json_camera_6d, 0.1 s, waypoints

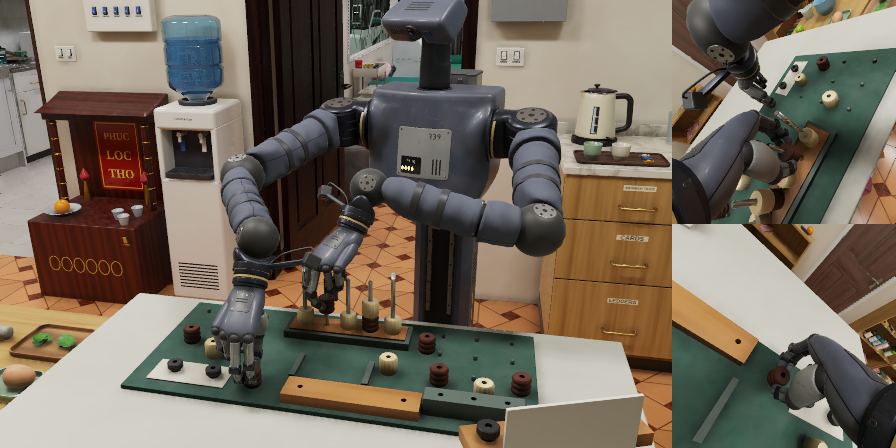R -140 243 1067, 2 94 35, -24 34 -91, 25, tips 15 27 124, 24 67 126, 7 67 125, -10 41 58, -21 41 53. L -18 139 1205, 1 94 35, 70 -26 67, 25, tips 15 -27 125, 24 -66 125, 6 -67 125, -10 -43 56, -22 -42 51. Base. Camera 630, -2 -94 -35
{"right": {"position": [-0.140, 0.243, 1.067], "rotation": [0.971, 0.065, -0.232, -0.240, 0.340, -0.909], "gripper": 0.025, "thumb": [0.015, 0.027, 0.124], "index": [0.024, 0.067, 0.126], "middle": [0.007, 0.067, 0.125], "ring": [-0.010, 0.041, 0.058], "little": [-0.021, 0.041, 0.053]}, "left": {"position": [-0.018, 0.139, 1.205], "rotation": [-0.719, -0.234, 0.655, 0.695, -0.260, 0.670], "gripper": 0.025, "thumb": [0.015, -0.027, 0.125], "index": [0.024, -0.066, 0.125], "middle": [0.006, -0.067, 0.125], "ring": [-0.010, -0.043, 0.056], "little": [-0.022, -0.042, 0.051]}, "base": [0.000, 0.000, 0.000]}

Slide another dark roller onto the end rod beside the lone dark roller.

{"right": {"position": [-0.140, 0.243, 1.067], "rotation": [0.971, 0.065, -0.232, -0.240, 0.340, -0.909], "gripper": 0.011, "thumb": [0.016, 0.041, 0.120], "index": [0.022, 0.058, 0.123], "middle": [0.006, 0.060, 0.123], "ring": [-0.010, 0.042, 0.056], "little": [-0.021, 0.042, 0.051]}, "left": {"position": [-0.018, 0.163, 1.214], "rotation": [-0.719, -0.235, 0.654, 0.695, -0.259, 0.671], "gripper": 0.010, "thumb": [0.018, -0.041, 0.120], "index": [0.023, -0.058, 0.124], "middle": [0.006, -0.061, 0.123], "ring": [-0.010, -0.042, 0.056], "little": [-0.021, -0.041, 0.051]}, "base": [0.000, 0.000, 0.000]}
